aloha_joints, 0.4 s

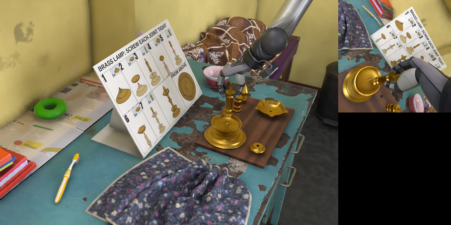R joints 142 52 4 116 46 38 -75, 478 -316 158, 0 -1 -100, 92 -40 1, 21, tips 13 21 104, 18 54 105, 3 54 105, -10 49 102. Torso joints 813. Base. Camera 750 629 734, -8 -83 -55, -100 9 1
[2.470, 0.914, 0.068, 2.031, 0.797, 0.656, -1.316, 0.26, 0.013, 0.021, 0.104, 0.018, 0.054, 0.105, 0.003, 0.054, 0.105, -0.010, 0.049, 0.102, 0.813, 0.000, 0.000, 0.000]

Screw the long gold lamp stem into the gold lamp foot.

[2.383, 0.877, 0.152, 2.026, 0.775, 0.699, -1.250, 0.07, 0.014, 0.041, 0.098, 0.017, 0.043, 0.102, 0.004, 0.046, 0.102, -0.010, 0.049, 0.102, 0.813, 0.000, 0.000, 0.000]
